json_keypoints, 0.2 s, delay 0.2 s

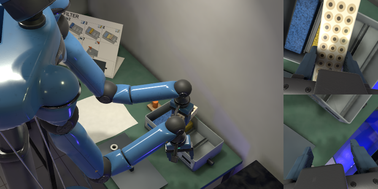R 538 -94 160, 24 6 -97, 95 -22 22, 79. L 599 118 147, 13 12 -98, 68 -74 0, 55. Base. Camera 124 -987 1461, 18 69 -70, 98 -19 5
{"right": {"points": [509.6, -101.6, 276.8, 490.9, -83.2, 149.7, 585.0, -104.5, 171.2]}, "left": {"points": [583.5, 104.1, 264.7, 623.9, 90.8, 146.5, 573.4, 145.7, 146.6]}, "base": [0.0, 0.0, 0.000]}

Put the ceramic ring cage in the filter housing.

{"right": {"points": [509.6, -101.8, 276.9, 490.6, -83.2, 149.9, 584.8, -104.4, 171.2]}, "left": {"points": [599.1, 58.9, 256.4, 633.6, 41.8, 138.3, 601.3, 97.4, 138.3]}}
